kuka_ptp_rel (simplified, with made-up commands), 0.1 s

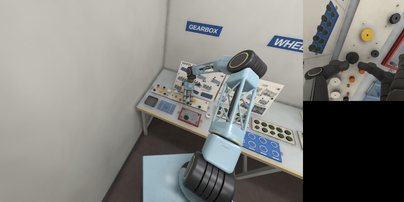R joints 36 65 36 82 -44 52 -157, 792 -183 38, -8 1 -100, -99 15 8, 21, tips 0 -23 158, 30 125 157, 0 21 160, -30 124 157. Torso joints 600. Base. Camera 16 199 931, 63 -3 -78, -5 -100 0

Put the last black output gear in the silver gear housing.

PTP_REL {A1 -0.09, A2 0.40, A3 -0.19, A4 -0.18, A5 -0.14, A6 -0.25, A7 0.01}
GRIP(14.9)
SET_middle({middle_x 0.0, middle_y -1.8, middle_z 0.0})
